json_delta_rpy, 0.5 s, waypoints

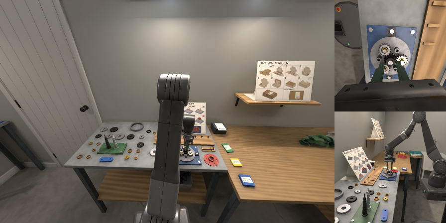R 487 -196 942, 0 0 -100, 100 2 0, 32. Base. Camera -78 -9 1552, 87 -8 -48, -9 -100 0

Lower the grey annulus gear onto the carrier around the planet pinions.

{"arm": {"position": {"x": 0.1, "y": 0.1, "z": -0.1}, "rotation": {"roll": -0.1, "pitch": -0.2, "yaw": 0.8}}, "base": {"forward": 64.3, "left": 33.1, "turn_left": 0.0}}
